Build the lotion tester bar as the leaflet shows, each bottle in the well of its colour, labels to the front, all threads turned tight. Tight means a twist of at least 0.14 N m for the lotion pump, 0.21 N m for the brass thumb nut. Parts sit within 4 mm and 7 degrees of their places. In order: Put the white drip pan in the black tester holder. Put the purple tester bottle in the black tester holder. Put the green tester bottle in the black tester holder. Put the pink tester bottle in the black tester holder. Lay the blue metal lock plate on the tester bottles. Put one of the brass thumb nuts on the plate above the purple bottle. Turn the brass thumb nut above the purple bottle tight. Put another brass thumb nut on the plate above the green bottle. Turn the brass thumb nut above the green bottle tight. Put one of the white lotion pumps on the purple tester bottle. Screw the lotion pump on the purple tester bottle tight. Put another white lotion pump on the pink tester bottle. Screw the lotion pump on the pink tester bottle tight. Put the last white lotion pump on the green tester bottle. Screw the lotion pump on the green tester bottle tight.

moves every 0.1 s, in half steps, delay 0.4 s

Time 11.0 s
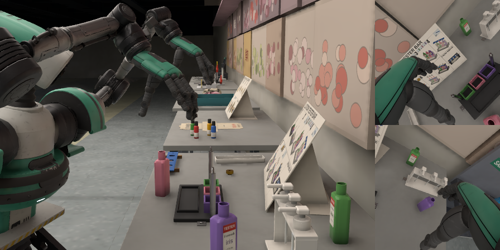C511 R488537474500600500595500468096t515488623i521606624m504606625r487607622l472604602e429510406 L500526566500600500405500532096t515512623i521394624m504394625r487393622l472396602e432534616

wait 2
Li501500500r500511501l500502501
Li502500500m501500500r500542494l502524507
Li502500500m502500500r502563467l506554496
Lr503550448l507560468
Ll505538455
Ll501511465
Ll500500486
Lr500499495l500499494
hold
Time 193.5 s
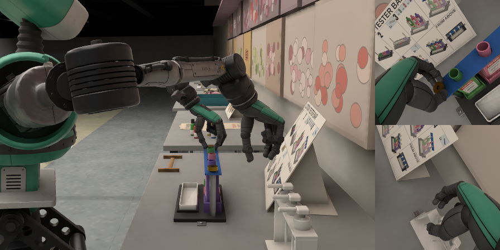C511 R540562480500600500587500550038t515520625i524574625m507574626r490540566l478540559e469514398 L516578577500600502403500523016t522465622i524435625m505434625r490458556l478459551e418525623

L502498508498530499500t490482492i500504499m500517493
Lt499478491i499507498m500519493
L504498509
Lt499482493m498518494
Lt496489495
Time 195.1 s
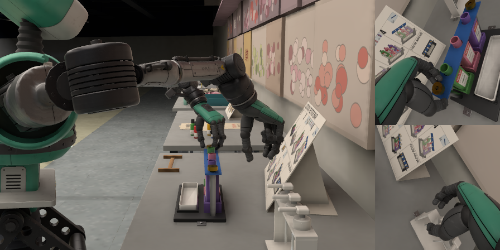C511 R540562480500600500587500550038t515520625i524574625m507574626r490540566l478540559e469514398 L515578577501600501428500569038t514481625i523429625m506428625r490459563l479460557e420529622

R507500474500494500500t500495500i500505500m500505500 L499476502500498500500e500484500
R514500446500486500500 L498452508500496500500
R522502411500476500500 L486444533500486500500
R528506392500468500500 L472454562499476502500
R531508382500464500500 L458462596499464502500
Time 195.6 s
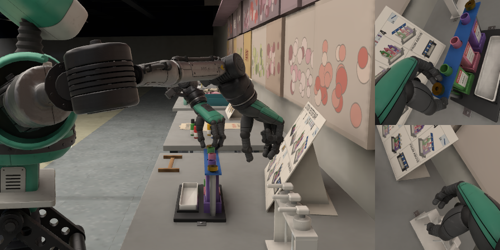C511 R540562479500600500586500550039t515520625i524574625m507574626r490540566l478540559e469514398 L515578576501600501428500569034t515478624i523429625m506429625r490459566l478460559e420529622

R531508382500462500500 L451466613500456500500
R530512384500462500500 L447474621500452500500e414492523
R529516390500466500500 L447476621499450502500e418490516
R525524413498474499500 L447480621499448502500
R517526441498482499500 L449482621501448503500
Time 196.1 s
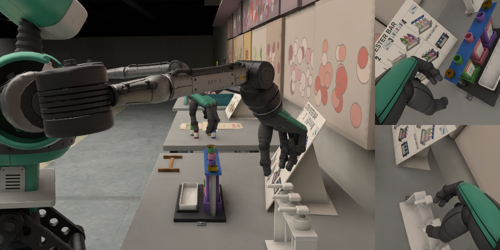C511 R546564455500600501572499569048t515516625i524578625m507579626r490540566l478540559e461521391 L509566591500600501416500554034t515478624i523429625m506429625r490459566l478460559e412525626

R507518472498490499500 L448488622502452501500
R503506490 L451492617500456500500
L458504596500466500500
L470512566500478500500
L484510532502488501500
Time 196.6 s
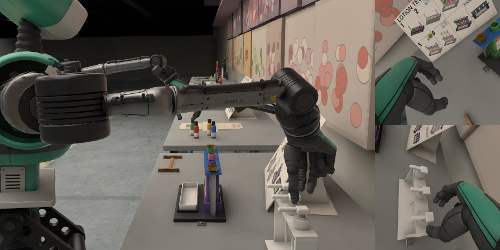C511 R552569433500600501554499584048t515516625i524578625m507579626r490540566l478540559e461523390 L496561621500600500401500512034t515478624i523429625m506429625r490459566l478460559e391524630

R500500500
L500500500
hold
hold
hold
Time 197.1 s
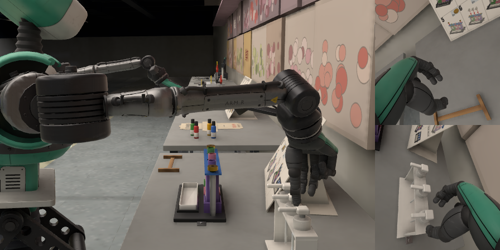C511 R552569433501600500553499584048t515516625i524578625m507579626r490540566l478540559e461523390 L488562639500600500401500489034t515478624i523429625m506429625r490459566l478460559e381525630

R500518504499496502500
R501540507499494502500
R500554504
R500552500500498500500t500505500i500497500m500497500
R498542499t500510500i500492500m500491500
R500528500t500513500i500488500m500487500
R500514500t500501500i500495501m500495500
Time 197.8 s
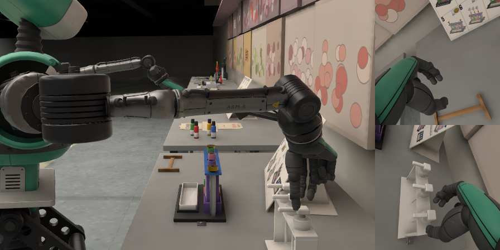C511 R552573433500600500552500586048t515516625i524578625m507579626r490540566l478540559e462523391 L488562639500600500401500489034t515478624i523429625m506429625r490459566l478460559e381525630

R500504500t501508498i499497499m500496498r500500499
Rt502520494i498493498m499492496r500500497l501500498
Rt503530489i498487496m499487494
Rt502525491i499489497m499487495r500500497l501500497
R500486500t501519494i499491497m500488496r500500497
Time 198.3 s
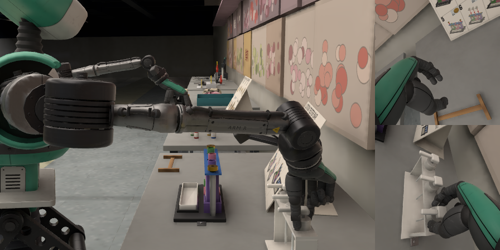C511 R552582433500600500551500586029t515525625i524569626m507569626r490540566l478540559e462525391 L488562639500600500401500489034t515478624i523429625m506429625r490459566l478460559e381525630

R500460500r500500497l500500498
R500426500i499491498r500500497l500500498e498482499 Le499500502
R500396500t500518494i499492498m500489496r500500497l500501498e498476503
R500374504e502472505
R498368508r500501498l500501498e510472510
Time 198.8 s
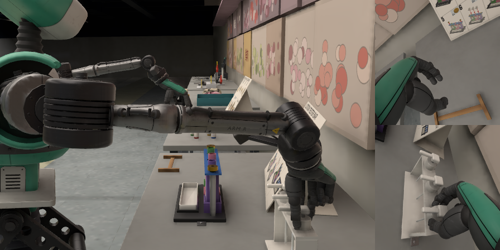C511 R552582433500600500551500586024t516529623i524568625m506569625r490540562l479540556e462525391 L488562639500600500401500489034t515478624i523429625m506429625r490459566l478460559e381525630

R490372526t501521494i499490498m500487496l500501498e509468512
R477388554t501524492i498489497m500486495
R464412585t501525491r500501499l500501499
R456438608t501518495i499493498m500489497l500501499
R451460621t501515496i499494499m500490497r499501499
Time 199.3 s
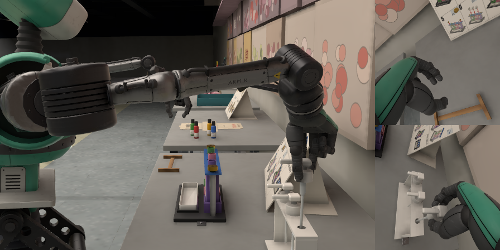C511 R552556434500600500551500586025t515528624i524567625m506569625r490540558l479541553e462519391 L488562639500600500401500489034t515478624i523429625m506429625r490459566l478460559e381526630

R450476628r499501499e512476516
R447488628t501515496m499491497r499501499e516474520
R447496628i499494498r500502499e521470528
R448502627t501514496i499495498e524472531
R447508628r500501500e528466541
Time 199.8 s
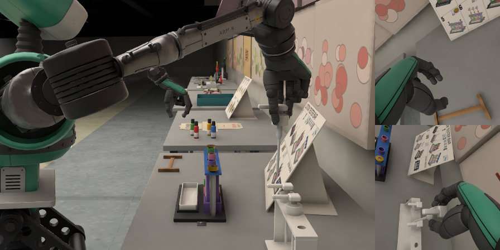C511 R543535456500600500551500586025t514528624i524567625m507569625r490541557l478542551e465513394 L488562639500600500401500489034t515478624i523429625m506429625r490459566l478460559e381526630

R448514627t501516495i499494498m500490496e531468547
R448518627t502520494i499491498m500488496e533466555
R449524625t502524492i499489497m500486495e535466565
R449528625t502525492e532464570
R454534607i498489497m500485495e528472568
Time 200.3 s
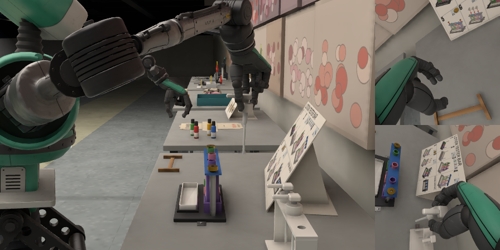C511 R531534485500600500551500586025t514528624i523567625m506569625r490543555l478542551e471506402 L488562639500600500401500489034t515478624i523429625m506429625r490459566l478460559e381526630

R466532582e522482556
R480526548t502523492i498490497m499486495e513492535
R491514520t502522493i499491498
Rt501514496i499494499m500490497
Rt501513497i499495499m500491497
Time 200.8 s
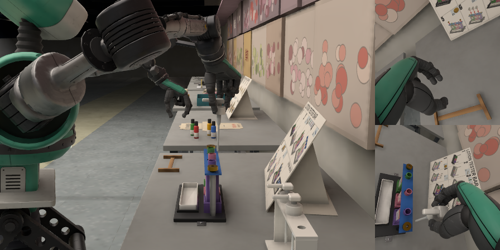C511 R518541520499600499551501586024t514528624i524566625m506569625r490543556l478542551e479497419 L488562639500600500401500489034t515478624i523429625m506429625r490459566l478460559e381526630

hold
R500500500t501512497
R497510501504498497500i499495499m500492497
R496522500503496495500
R495534497
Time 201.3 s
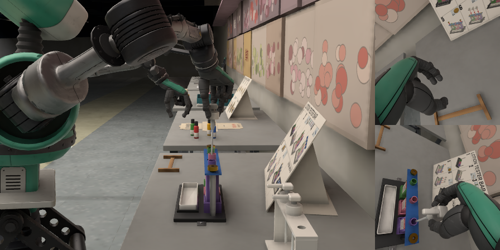C511 R515544526500600500551500586025t515528624i524567625m506569625r490543556l478542551e481496423 L488562639500600500401500489034t515478624i523429625m506429625r490459566l478460559e381526630

R497544498501498498500
R500568500
R500588500e511520504
R500582500
R497560501
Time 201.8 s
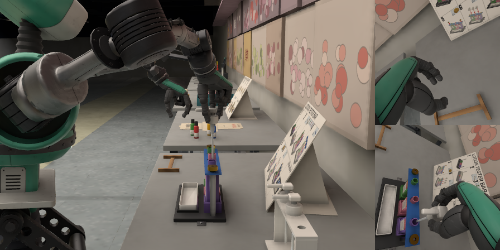C511 R514548526502600501549498587026t515527624i523567625m506569625r490543556l478542551e481497422 L488562639500600500401500489034t515478624i523429625m506429625r490459566l478460559e381526630

R497532501t500514496m500491497
Rt500512497m500492498
hold
Rm500492497
hold
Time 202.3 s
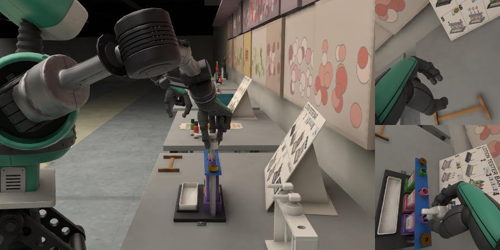C511 R514566526502600502549498587026t515527624i523567625m506569625r490543556l478542551e484502423 L488562639500600500401500489034t515478624i523429625m506429625r490459566l478460559e381526630

hold
hold
hold
R500498500
hold
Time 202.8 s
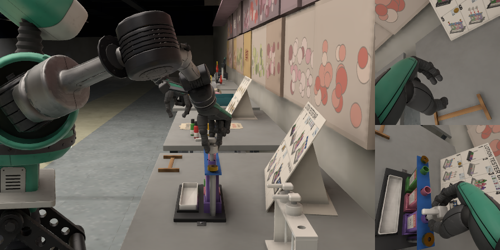C511 R514568526502600502549497587026t515527624i523567625m506569625r490543556l478542551e484503423 L488562639500600500401500489034t515478624i523429625m506429625r490459566l478460559e381526630

hold
R503512499500498500500
R503524499500496500500
R503530499
R500526500
R498522499
R498520499
hold
